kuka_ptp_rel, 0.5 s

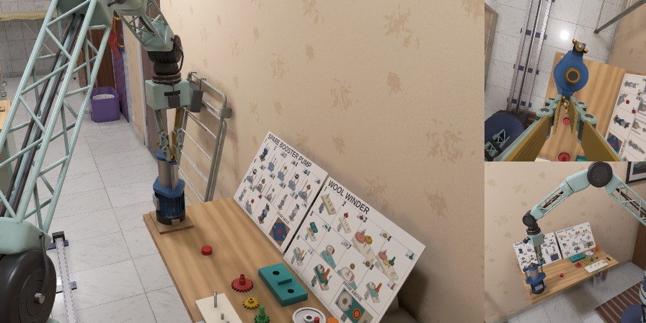R joints -9 44 81 -1 56 141, 912 143 293, -1 -1 -100, 75 -67 0, 17. Torso joints 156. Base. Camera -425 -557 913, 87 29 -40, 32 -95 0

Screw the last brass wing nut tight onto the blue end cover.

PTP_REL {A1 0.05, A2 -0.04, A3 0.15, A4 0.11, A5 -0.27, A6 25.16}
GRIP(45.0)
